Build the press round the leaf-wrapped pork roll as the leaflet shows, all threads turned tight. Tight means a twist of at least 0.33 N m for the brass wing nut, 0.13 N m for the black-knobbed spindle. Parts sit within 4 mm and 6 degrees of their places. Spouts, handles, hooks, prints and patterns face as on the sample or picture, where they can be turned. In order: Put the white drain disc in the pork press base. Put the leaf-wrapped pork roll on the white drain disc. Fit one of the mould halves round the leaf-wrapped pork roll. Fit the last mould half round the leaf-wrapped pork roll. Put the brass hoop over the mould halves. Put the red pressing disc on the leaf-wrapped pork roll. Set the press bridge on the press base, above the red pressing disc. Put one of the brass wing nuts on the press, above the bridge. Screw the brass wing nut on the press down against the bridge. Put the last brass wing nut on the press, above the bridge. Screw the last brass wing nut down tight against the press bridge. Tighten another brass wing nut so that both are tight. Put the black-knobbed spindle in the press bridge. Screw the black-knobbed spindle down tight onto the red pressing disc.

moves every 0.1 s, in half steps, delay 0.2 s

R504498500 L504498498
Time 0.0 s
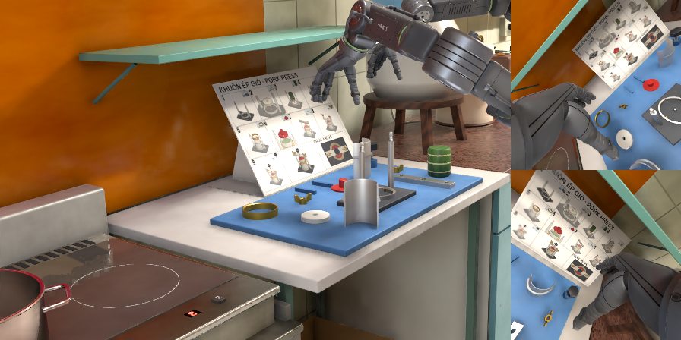C514 R588563736500600500431500573081t513490603i518589604m503590605r489590602l476588586e680518729 L546563642500600500569500427081t513510603i518411604m503410605r489410602l476412586e588535556

hold
L498502495502498499500
L491508489507496497500
L484518483512494493500
L479528481515494489500
L475538489516494486500e478574490
L477548503517498484500e468588501
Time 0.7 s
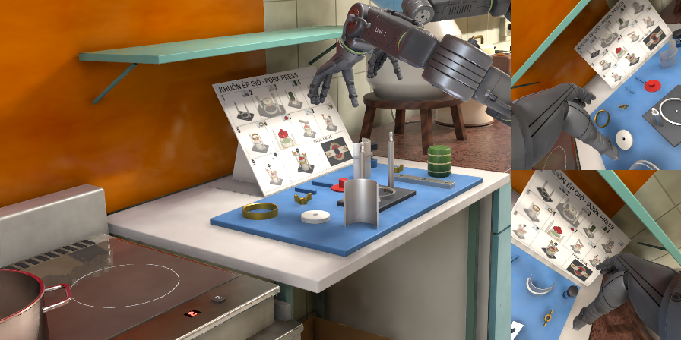C514 R588562736500600500431500573081t513490603i518589604m503590605r489590602l476588586e680518729 L543566640504600507571502430081t513510603i518411604m503410605r489410602l476412586e587542554

L483554525519504483500e458600514
R503500501 L493556553517510484500e448598536
Re497502499 L504552583513518485500e440590561
L517544608507524490500e431574582
L532528628504530498500e432548600
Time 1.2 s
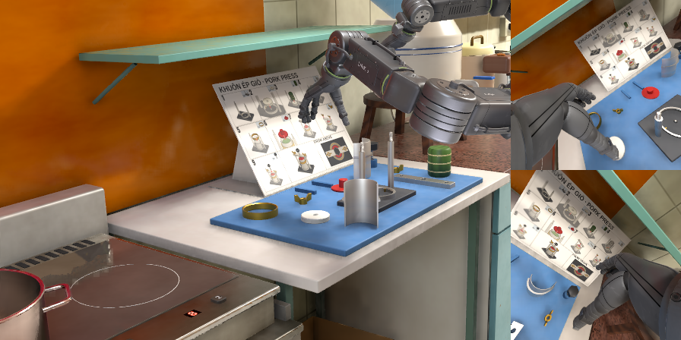C514 R588563736500600500431500573081t513490603i518589604m503590605r489590602l476588586e680518729 L539576645516597519570502428081t513510603i518411604m503410605r489410602l476412586e578563558

L544512636498532505500e437520610
L552498634492532512500e445496614
Re496502500 L556486624488530518500e456474613
Re496502500 L554480608486528523500e469460603
L547476588487524525500e479454588
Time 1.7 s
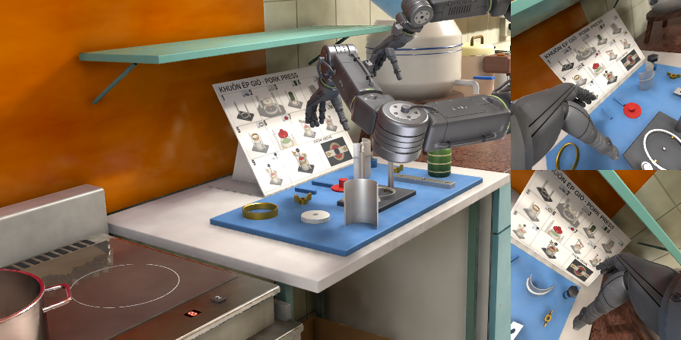C514 R588563736500600500431500573081t513490603i518589604m503590605r489590602l476588586e680518729 L547581674520597513551501414081t513510603i518411604m503410605r489410602l476412586e564567583

L541476569489518525500e488452573
L531478550490512522500e495458553
L523484532492508517500e498468536
L512490517e500480520
L507494506500502504500
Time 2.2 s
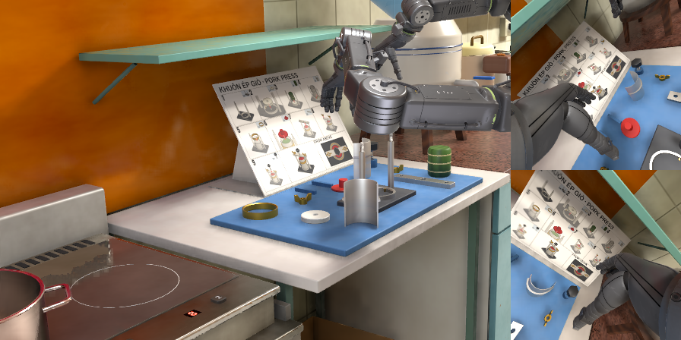C514 R588563736500600500431500573081t513490603i518589604m503590605r489590602l476588586e680518729 L555577691502600500536500407081t513510603i518411604m503410605r489410602l476412586e562557598

hold
hold
hold
hold
L504498500
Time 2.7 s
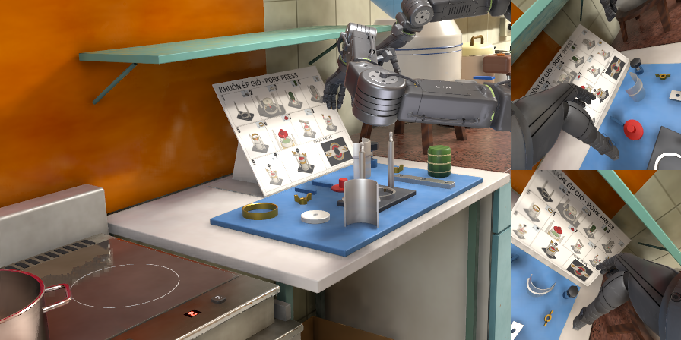C514 R588563736500600500431500573081t513490603i518589604m503590605r489590602l476588586e680518729 L556576692500600500535500406081t513510603i518411604m503410605r489410602l476412586e562556599

L507496501
hold
hold
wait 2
B499506502
B496518506
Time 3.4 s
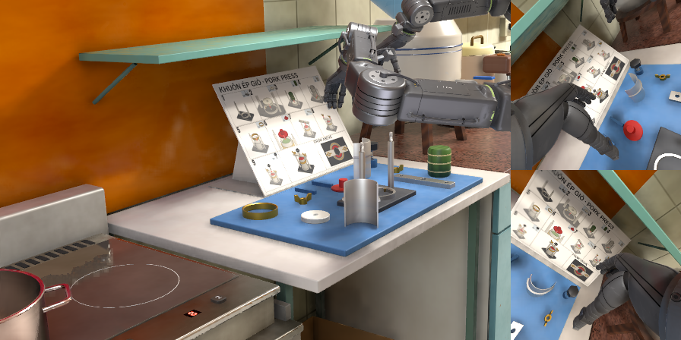C514 R588563736500600500431500573081t513490603i518589604m503590605r489590602l476588586e680518729 L556576692500600500535500406081t513510603i518411604m503410605r489410602l476412586e562556599

R499498494 B493531510
B490541513
L494500485 B488549516
B487553517
B488553517
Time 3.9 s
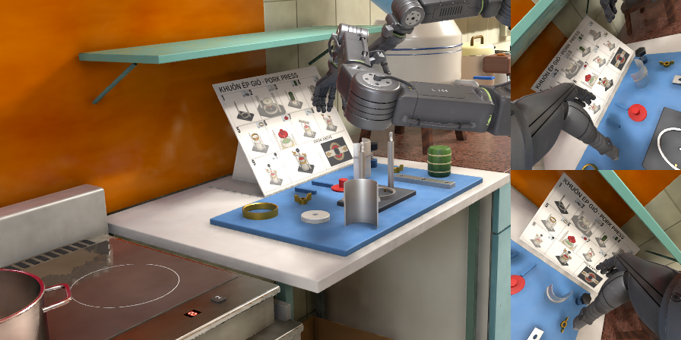C514 R574563717500600500428500570081t513490603i518589604m503590605r489590602l476588586e666518713 L544576672500600500539500408081t513510603i518411604m503410605r489410602l476412586e553556578

B489549516
B490542514
B492532511
B495520507
B499508503
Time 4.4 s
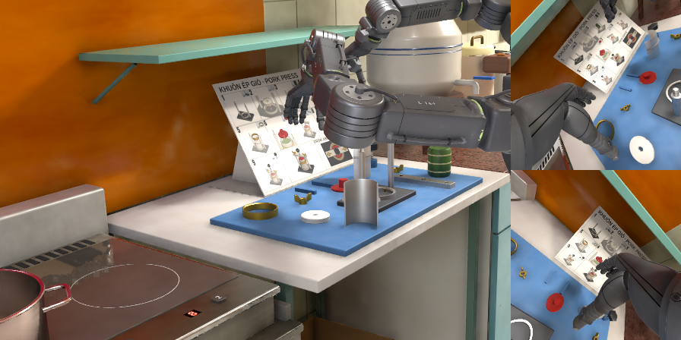C514 R555563688500600500425500566081t513490603i518589604m503590605r489590602l476588586e648518690 L528576641500600501544500410081t513510603i518411604m503410605r489410602l476412586e542556550

hold
hold
hold
hold
hold
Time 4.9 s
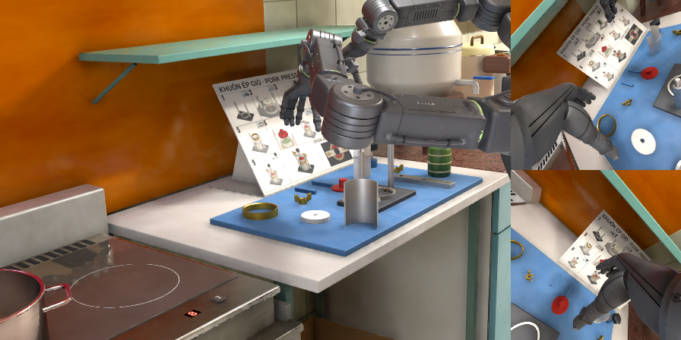C514 R554563688500600500424500565081t513490603i518589604m503590605r489590602l476588586e647518688 L527576641500600500545500410081t513510603i518411604m503410605r489410602l476412586e542556547

hold
hold
hold
hold
Li501500500r500509501l500502501
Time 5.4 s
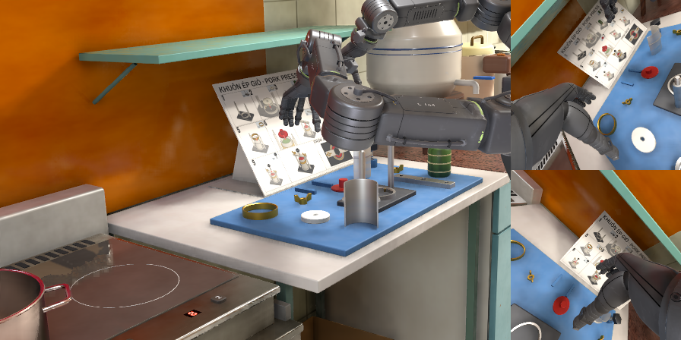C514 R554563687500600500424500565081t513490603i518589604m503590605r489590602l476588586e646518688 L527576640500600500545500411081t513510603i518411604m503410605r489410602l476412586e542556547

R503498497 Lm501500500r500536496l502520506
Li502500500m502500500r502554473l505545497
Lr502545457l506552473
Lr502522461l504534460
hold
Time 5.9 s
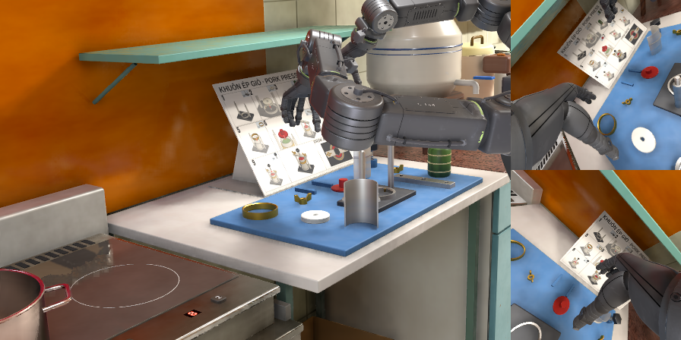C514 R554563686500600500424500565081t513490603i518589604m503590605r489590602l476588586e646518688 L527576639500600500545500411081t513510603i519411604m505410605r491463579l480456583e542556547

Ll500500487
Ll501500498
R511496503500498500500 L504500499r500500498l500500498
R526492509500494500500 L506504498500498500500i500502501r500499497
R552498517500488500500 L507524496500496500500t500497501i500503501m500502500e501502491
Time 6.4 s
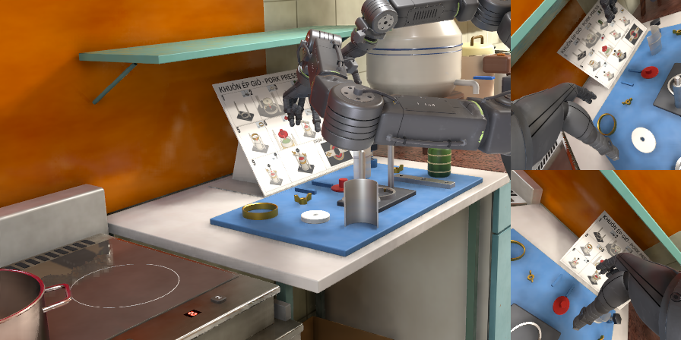C514 R554562687500600500424500565081t513490603i518589604m503590605r489590602l476588586e647518688 L527576639500600500545500411081t513511603i520411604m505410605r491467558l482468551e542556547

R578514526500484500500 L509550495501494502500t500488503i500508502m500506501r500500498l500500498
R597530534500480500500 L511580494501492502500t500495502i500503501m500503501r500500499l500500499
R606540537500476500500 L513600494501492502500t500501500i500498500m500500499
R608546537500474500500e607532560 L512614492501492502500m500498499r500499500
R608550537498474501500e611538553 L511616490503490501500
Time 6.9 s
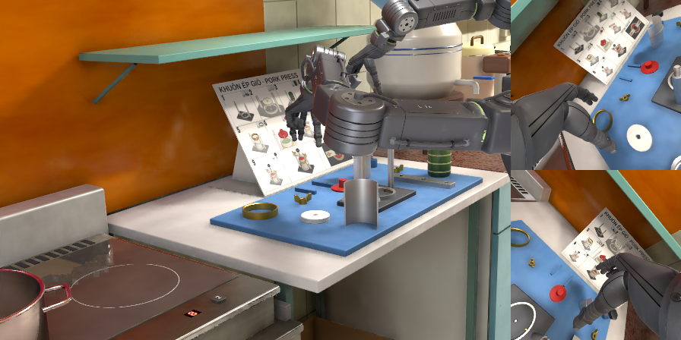C514 R570566692500600501416499555081t513490603i518589604m503590605r489590602l476588586e664519700 L528589638499600501549501413078t513505605i520415606m505414606r491467555l482467550e542560543

R608552537497476499500 L511616490502490499500
R608550537499476498500 L511612490500492500500
R606554535499476498500 L510596493500494500500e501530497
R600556535499476498500 L507574496e501522502
R580556527499482498500 L504546499e500514500
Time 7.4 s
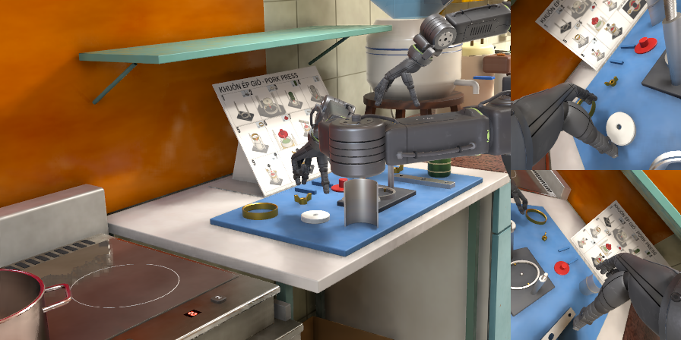C514 R594578701499600500407499537081t513490603i518589604m503590605r489590602l476588586e690530710 L530615636499600501554501416081t513508604i520415606m505413605r492466555l482467550e543569540

R554552518499488498500 Le499508504
R530538507 L501506497
R513520502
hold
hold
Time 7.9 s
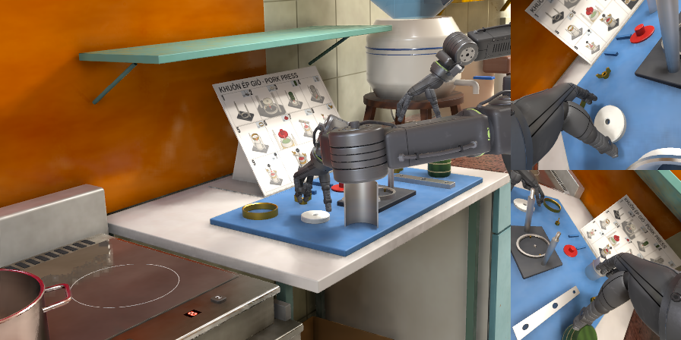C514 R606588705500600500404500529081t513490603i518589604m503590605r489590602l476588586e702540713 L530621636499600501555502416081t513508604i520415606m505413605r492466555l482467550e543571540

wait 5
R501498497 L499500498
hold
L499500498
hold
hold
L500514500t500497501i500501500m500503501
L501530502t500494502i500499500
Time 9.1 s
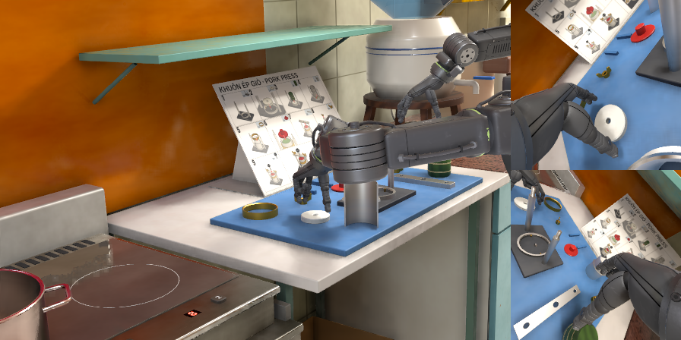C514 R605588705500600500404500529081t513490603i518589604m503590605r489590602l476588586e702540713 L530621636499600501555502416081t513508604i520415606m505413605r492466555l482467550e543571540

L501540502t500490502i500501500m500505500r500500498l501499499
L501536502t500496500i500500499r500500501l501500501
L502524499t500493499i500506499m500508499r500500501
Lt500495499i501506499m500505500r500500501l500500501
Lt500499499m500505500
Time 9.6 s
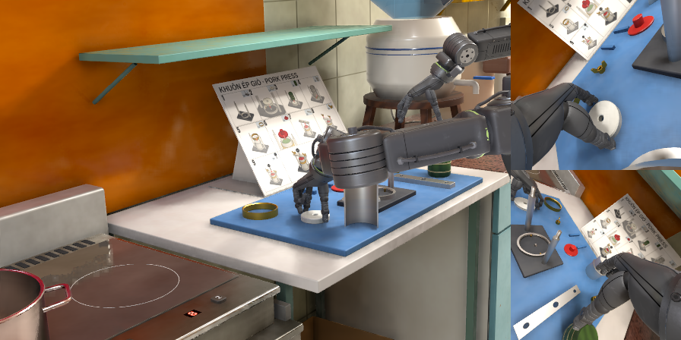C514 R605588705500600500404500529081t513490603i518589604m503590605r489590602l476588586e702540713 L530628637499600501555501417066t513499605i519421607m505421605r492466556l482467550e543574541

Lt500499500i500497499m500505500
Lt500501500i500495500m500505500
Lm500505500
Lt500494500i500503500m500501500
Lt500488500i500508500m500502500r500500498l500500498
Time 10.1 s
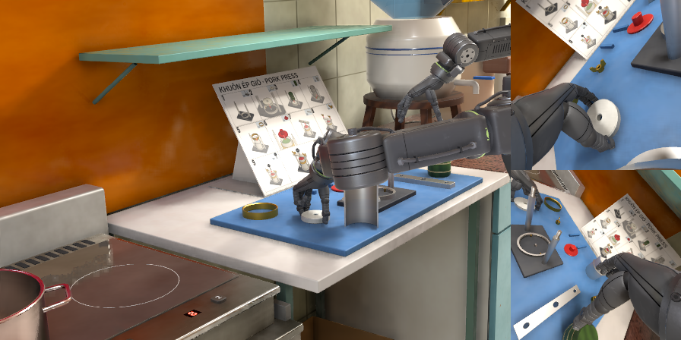C514 R605588705500600500404500529081t513490603i518589604m503590605r489590602l476588586e702540713 L530628637499600501555501416066t513500604i520418606m505426605r492466556l482467550e543574541

Lt501484500i499509500m500504500
L499496498m500506499r500500497l501500498
L500478500t501486500i499506500m500508499l501499498
L500454500r500500498
L502422499t500487500r500500498l500500498
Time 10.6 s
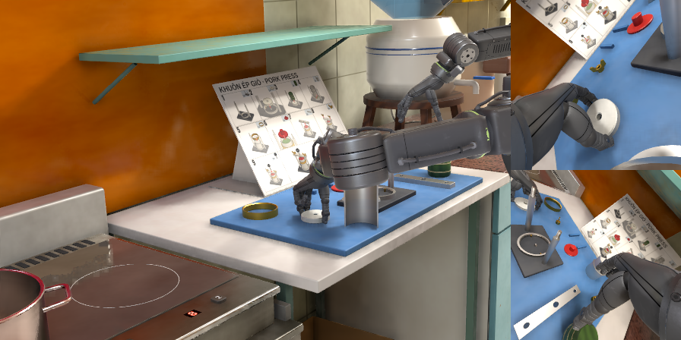C514 R605588705500600500404500529081t513490603i518589604m503590605r489590602l476588586e702540713 L530628637499600501555501416060t513497604i520424605m505425605r492466553l482467548e543573541

L504398499r500500498l500500498e497460499
L506384500
L511378507r500500498l500500498
R502498499 L525382519500498500500
L541390531500496500500e491452545
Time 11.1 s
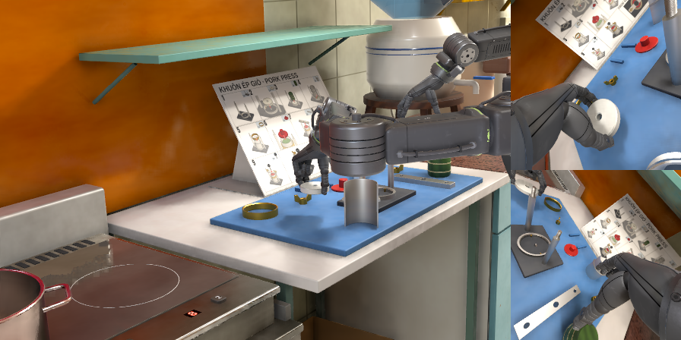C514 R606588705500600500404500529081t513490603i518589604m503590605r489590602l476588586e702540713 L530606637499600501555502417060t512497604i520424605m505425605r492466550l482466545e542566541

L563408545500496500500r500499498l500499499e492440559
L577422555500496500500e497420570
L586438565500494500500e505408580
L591448567500494500500e517398585
L593454569500494500500e529392590
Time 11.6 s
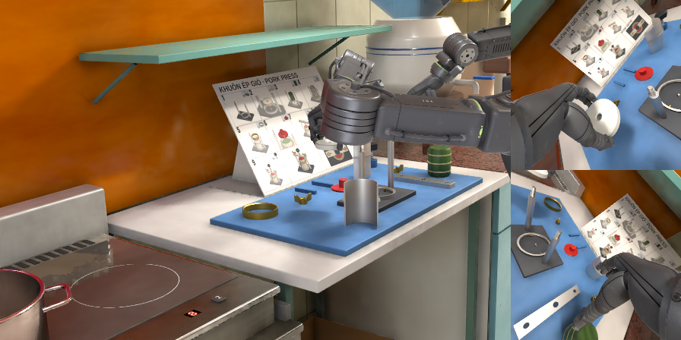C514 R606588705500600500404500529081t513490603i518589604m503590605r489590602l476588586e702540713 L546584649499600501558502419060t512497604i520424605m505425605r492465548l482465543e541551554

L593458569500494500500e543390589
L592470569500494500500e553398592
L588494564501494502500e550428591
L571534551503494501500e531472583
L549572535502496499500e511510568
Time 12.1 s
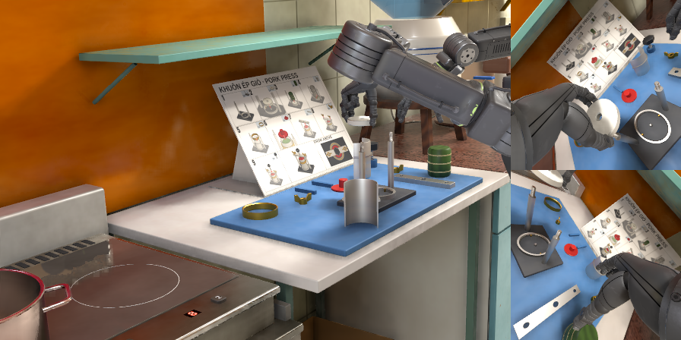C514 R606588705500600500404500529081t513490603i518589604m503590605r489590602l476588586e702540713 L566579665498600501562502422060t512497604i520424605m505425605r492465548l482465543e551528574

L524598517e495534550
L510608505e487546538
L503612497e484552530
L503612495
L501606496
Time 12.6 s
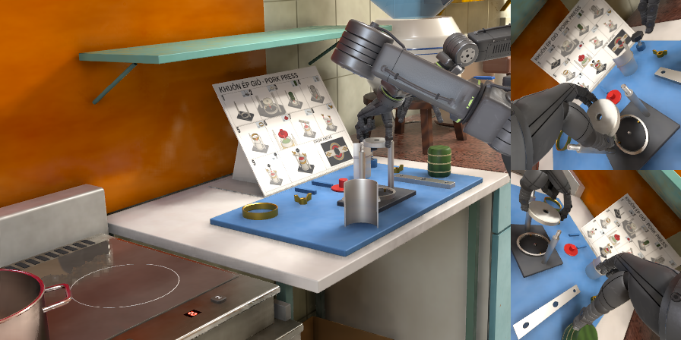C514 R606588705500600500404500529081t513490603i518589604m503590605r489590602l476588586e702540713 L571599669499600501563502423060t512497604i520424605m505425605r492465548l482465543e551533586

L501594496e481568521
L501570496e486556515
L501546496e493536511
L501522497
L501508497
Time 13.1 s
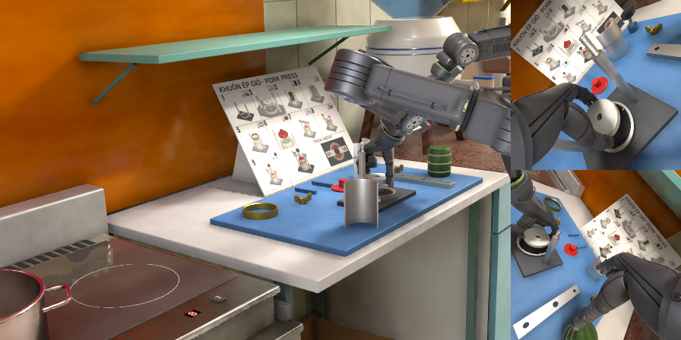C514 R606588705500600500404500529081t513490603i518589604m503590605r489590602l476588586e702540713 L571619669499600501563502423060t512497604i520424605m505425605r492465548l482465543e548546591

hold
hold
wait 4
L501506496
L498512494
L498516494
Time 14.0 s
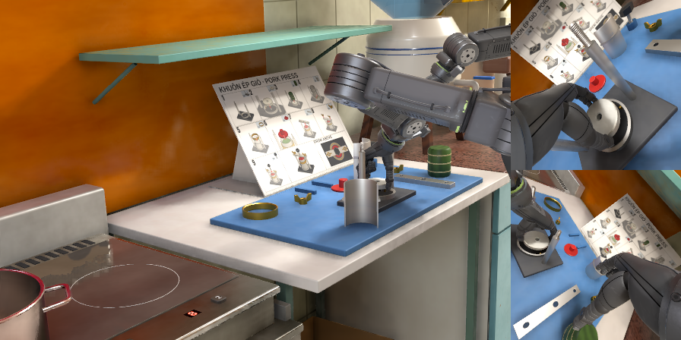C514 R606588705500600500404500529081t513490603i518589604m503590605r489590602l476588586e702540713 L571620669499600501563502423060t512497604i520424605m505425605r492465548l482465543e548547591

L499514496
L499510498
hold
hold
hold
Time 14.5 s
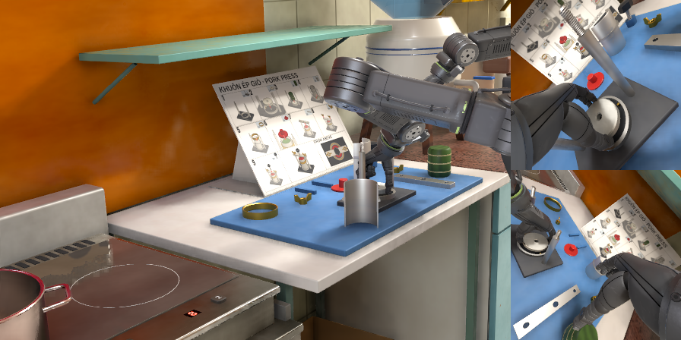C514 R606588705500600500404500529081t513490603i518589604m503590605r489590602l476588586e702540713 L571622669499600501563502423060t512497604i520424605m505425605r492465548l482465543e547549591

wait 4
Ri501500500r500493501l500499501
Rm501500500r500468497l501483506
Ri502500500m502500500r501447476l505456499
Rr502454458l506447476
Rr501476461l504464460
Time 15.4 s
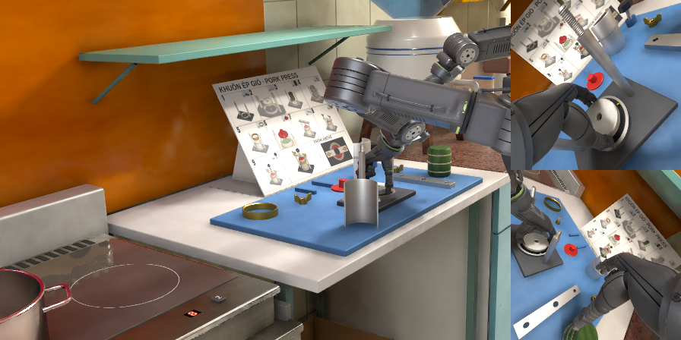C514 R606588705500600500404500529081t513490603i519589604m505590605r491546591l479557591e702540713 L571622669499600501563502423060t512497604i520424605m505425605r492465548l482465543e547549591

Rr500496477
Rr500499494l500501485
Rr501500498l500500496
R507498502t500505501i500496501m500495500r501500496l501500497 Lt500493500i500503500m500504500
R517496513t500511503i500492502m500494501 L501500496t500499500i500501500m500501500
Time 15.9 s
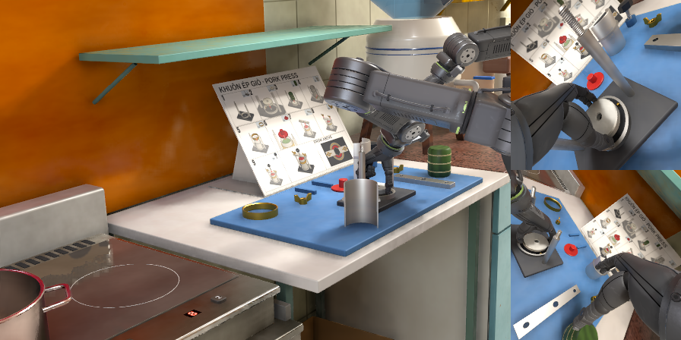C514 R606588705500600500404500529081t513489603i520589604m505590605r491534559l482533552e702540713 L571622669499600501563502423060t512497604i520424605m505425605r492465548l482465543e547549591

R531502526501498502500t500501500i500497501m500498500 Lt500501500i500499500m500499500
R544518538t500501500m500499500 L501498497t500502500i500498500m500498500
R547530542501500502500t500498499 L501486497t500502500i500497500m500498500
R541532537 L501466497t500503500i500497500m500497500
R541536535 L501436497t500506500i500494500m500493500r500500502l500500501
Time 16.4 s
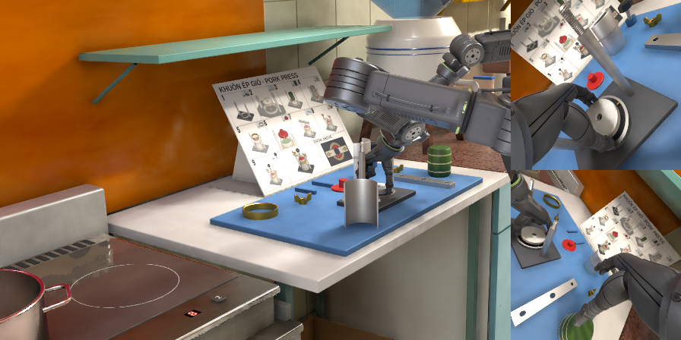C514 R613592712499600500404499528079t513494604i520585606m505585605r492534555l482533550e711547712 L571621668499600501563502423065t512500604i520421605m505423605r492465548l482465543e547548591

R546548540503500501500 L501406497i500496500m500494500r500501505l501502503e510444480
R544556538e543556490 L498388492l500501504e511434469
R535558531 L491378484500502500500e511434455
R522544516 L477386467500506500500t500493500i500506500m500506500r500500504l500500504
R510524505 L457404444498510501500t500487500i500512500m500512500
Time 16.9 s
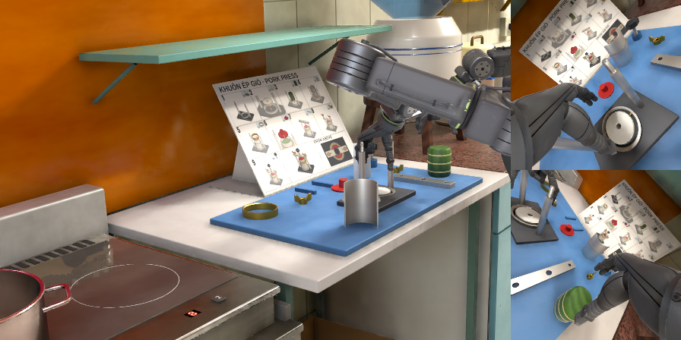C514 R622603721498600500404498528078t513494604i520585606m505585605r492534555l482533550e720558710 L570599667498600502563502422076t512505604i520417605m505417605r492466553l482467547e549537585

L440428423497514499500t500488500i500512500m500512500
L428454407497516499500t500488500i500512500m500512500
L426472400499518498500t500487500i500512500m500512500e489524367
L425482398499518498500t500488500i500512500m500512500
L423488399497518499500t500489500i500511500m500512500
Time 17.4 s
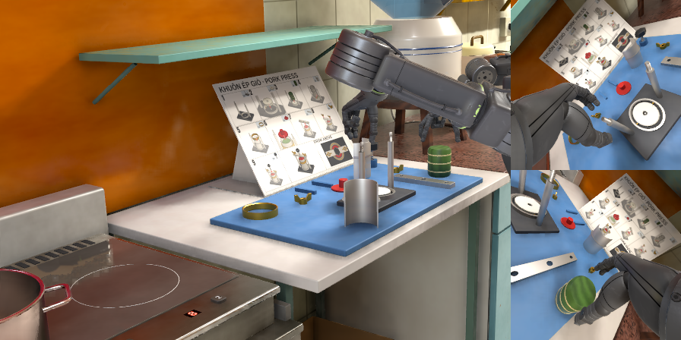C514 R623605721498600501404498528079t513494604i520585606m505585605r492534555l482533550e721560710 L557586651499600501554501416043t512489605i520434605m505433605r492466556l482467550e546535559

L424496400497516499500t500495500i500505500m500505500
L435506416498514501500t500497500i500504500m500504500
L455520439498510501500t501501500i500501500m500501500
L476524464498506501500t501496499i500504499m500503499r500500499l500500499
Lt500498500i500501500m500501500r499500500l500501500
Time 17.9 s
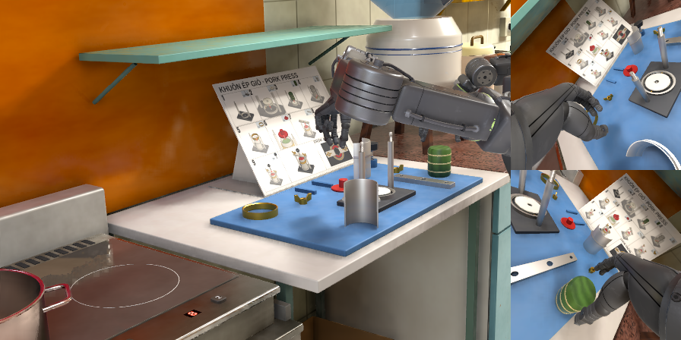C514 R623605721498600501404498528079t513494604i520585606m505585605r492534555l482533550e721560710 L541587630500600500544500410023t513479605i520444605m505444605r492466556l482467550e547546535

Lt500497500i500502500m500501500l501500500
Lt500493498i499503499m500503499r500500499l500500499
Lt500499500i500499500m501500500r501500500l500500501
Lt500501500m500499500
Lr500500501l500500501
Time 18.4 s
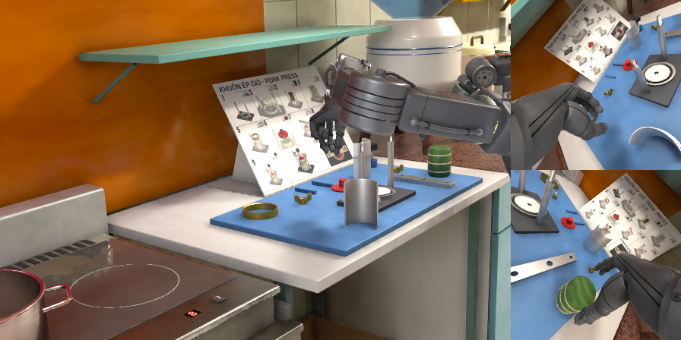C514 R623605721498600501404498528079t513494604i520585606m505585605r492534555l482533550e721560710 L540588629500600500543500410018t513475604i520445605m505445605r492466555l482467550e548548533

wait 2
R497514499
R497530497t500503501i500498500m500498500
R497542497t500504501i500499500m500499500
R499544496t500508501i500498500m500497500r500500498l500500499
R501540497t500504500i500497500m500496500r499500500l500500501
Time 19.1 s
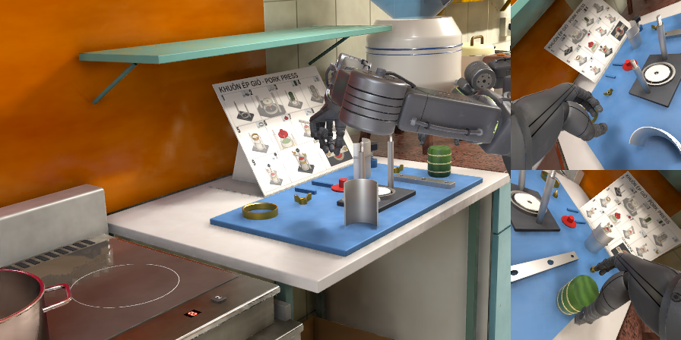C514 R622609721498600501404498528075t513496605i520583606m505584605r492534555l482533550e720560710 L540588629500600500543500410019t513476604i520445605m505445605r492466556l482467550e548548533

R501534497t500508500i500491500m500491500r500500501l500500501
R501520497t500507499i500490500m500489500r500500501l500500501
Rt500502500i500501500m500499500
Rt500503500i500502500m500501500r500500497l500500498
hold
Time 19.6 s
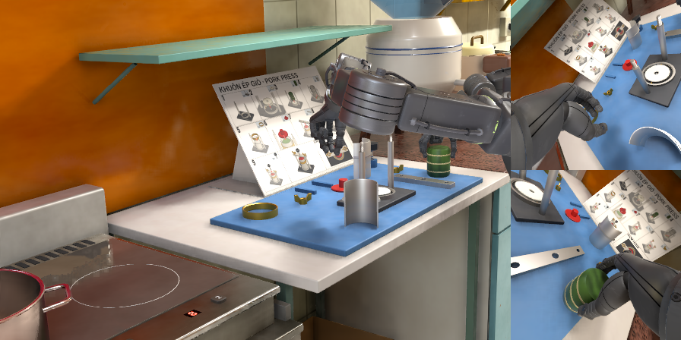C514 R622616721498600501404498528059t513504605i520576606m505575605r492534556l482533550e720561711 L540588630500600500543500410019t513476604i520445605m505445605r492466556l482467550e548548533

R502500499t500507500i500496500m500496500
Rr500500498l501500498
Rr500500498
R501496497i500497500m500496500r500500498l501500498
R501476497r500500498l500500498
R501450497t500505500i500497500m500496499
R496418493r500501498l500501499
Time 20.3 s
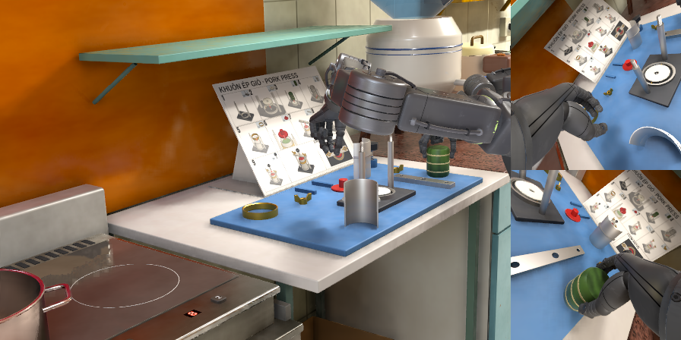C514 R622616721498600501404498528057t513507605i520576606m505576606r492534551l483533546e720561711 L540588630500600500543500410019t513476604i520445605m505445605r492466556l482467550e548548533

R487396485
R473388469
R458394455500502500500
R443410441 L499500498
R433424429500504500500t500506500i500498500m500497500l500500499e425432514
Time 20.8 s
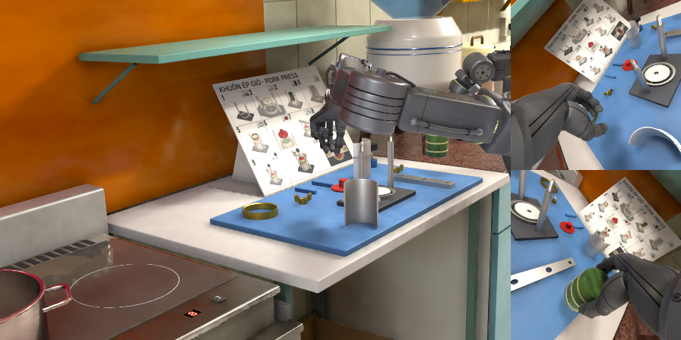C514 R618594717498600501404498529055t513507605i520575606m505574605r492535549l482534545e716555712 L540588630500600500543500410019t513476604i520445605m505445605r492466556l482467550e548548533

R427436423i500497500e417428510
R426440419m500496500e410426501
R423444418499504503500e406430496
R423444418e403432487
R424444419501504502500t500506500e401434479
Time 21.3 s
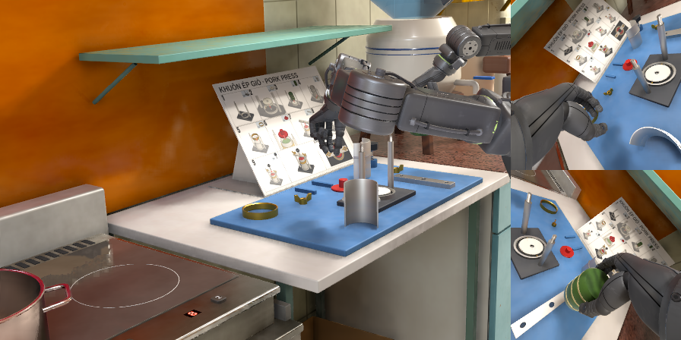C514 R603581702498600501405498531054t513507605i520574606m505574605r492535549l482534544e697539713 L540589630500600500543500410019t513476604i520445605m505445605r492466556l482467550e548548533

R426446419e403438472
R426444419500502500500e403442466
R423448418498502501500e402448458
R423462418499504503500e403456453
R426486421e408470454
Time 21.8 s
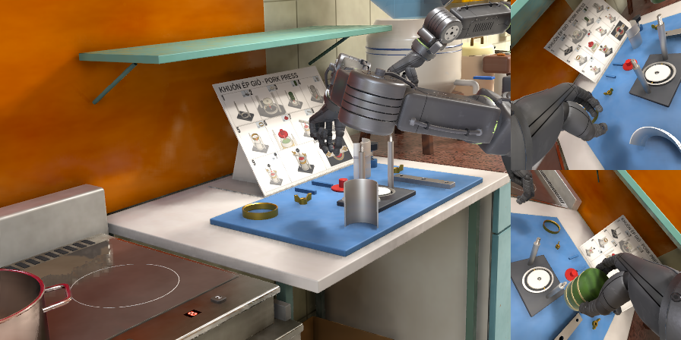C514 R585568684498600501406498533053t513508605i520574606m505573605r492535549l482534544e675525707 L540589629500600500543500410019t513476604i520445605m505445605r492466556l482467550e548548533

R442528437501502502500e423490468
R461568458e438512484
R483596480e456526501
R498608492e468536512
R504610499e471540515
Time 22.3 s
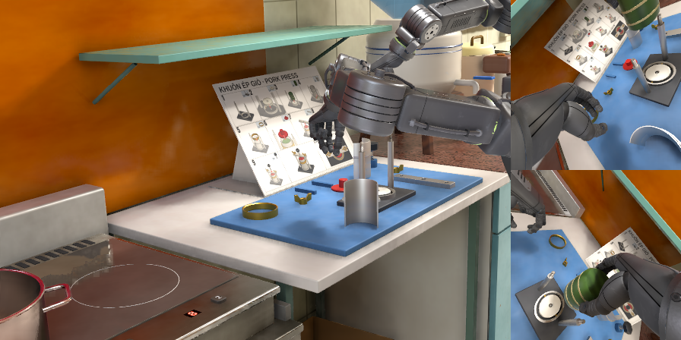C514 R571575669498600501406498535053t513508605i520574606m505573605r492535549l482534544e658523700 L540589629500600500543500410019t513476604i520445605m505445605r492466556l482467550e548548533

R504610501e471544514
R504604499
R504594499
R504570499
R504544501
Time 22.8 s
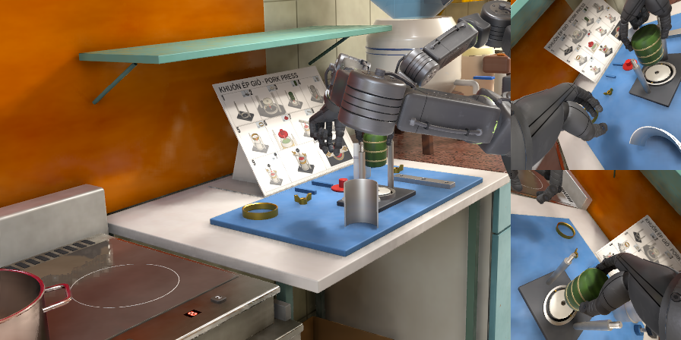C514 R570600669498600501406498535052t513508605i520574606m505573605r492535549l482534544e652533703 L540589629500600500543500410019t513476604i520445605m505445605r492466556l482467550e548548533

R504520501
hold
hold
R502498499
hold
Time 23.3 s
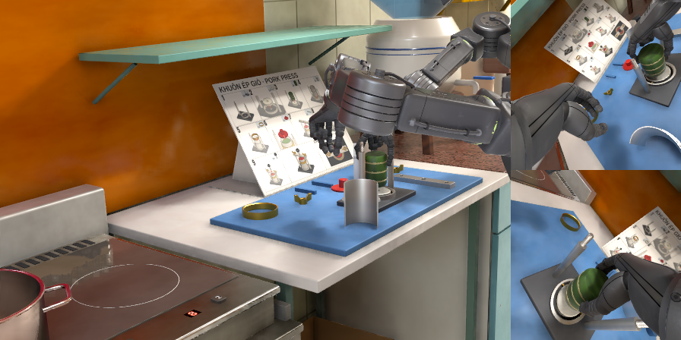C514 R571606669498600501406498535052t513509605i520574606m505573605r492535549l482534544e650536704 L540589629500600500543500410019t513476604i520445605m505445605r492466556l482467550e548548533

hold
hold
hold
hold
R504496501
